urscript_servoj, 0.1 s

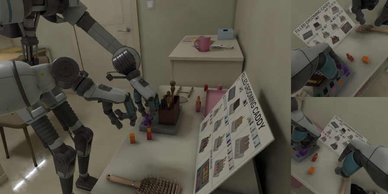R joints 30 64 -34 128 22 -54 51, 591 -275 154, 22 4 -97, 96 17 22, 13, tips 22 35 154, 23 82 155, 9 54 93. L joints 54 22 -63 110 15 -82 49, 607 -89 79, 1 2 -100, -95 31 0, 5, tips 21 -40 153, 24 -75 155, 9 -55 80. Torso joints 518. Base. Camera 864 -794 528, -31 84 -44, 95 31 -7
servoj([0.5237, 1.1256, -0.5958, 2.2419, 0.3855, -0.9454, 0.8814]) # right
rq_move(226) # right
set_thumb([0.022, 0.035, 0.154]) # right
set_index([0.023, 0.082, 0.155]) # right
set_middle([0.009, 0.054, 0.093]) # right
servoj([0.9427, 0.3815, -1.1004, 1.9205, 0.2542, -1.4288, 0.8633]) # left
rq_move(245) # left
set_thumb([0.021, -0.040, 0.153]) # left
set_index([0.024, -0.075, 0.155]) # left
set_middle([0.009, -0.055, 0.080]) # left
set_torso([0.518])
set_base([0.000, 0.000, 0.0000])

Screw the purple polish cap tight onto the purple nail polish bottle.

servoj([0.5252, 1.1265, -0.5949, 2.2422, 0.3873, -0.9456, 0.8810]) # right
set_index([0.023, 0.083, 0.155]) # right
servoj([1.0388, 0.4789, -1.1544, 1.8865, 0.5902, -1.1507, 0.4585]) # left
rq_move(255) # left
set_thumb([0.022, -0.049, 0.150]) # left
set_index([0.026, -0.064, 0.152]) # left
set_middle([0.009, -0.056, 0.078]) # left
set_base([0.000, 0.000, 0.0002])
